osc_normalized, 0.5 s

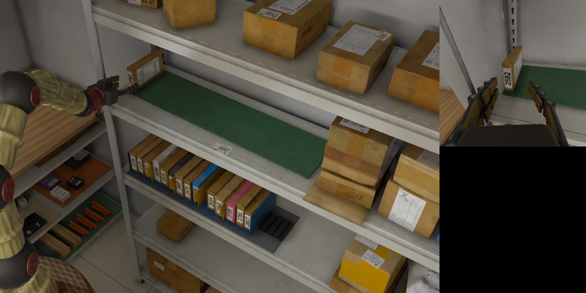R 773 343 460, 91 24 -34, 26 -97 0, 67. Base. Camera -233 -797 1483, 61 43 -67, 58 -81 0

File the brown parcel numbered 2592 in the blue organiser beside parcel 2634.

[0.103, 0.024, 0.002, 0.000, 0.000, 0.000, -0.01, 0.000, 0.000, 0.000]
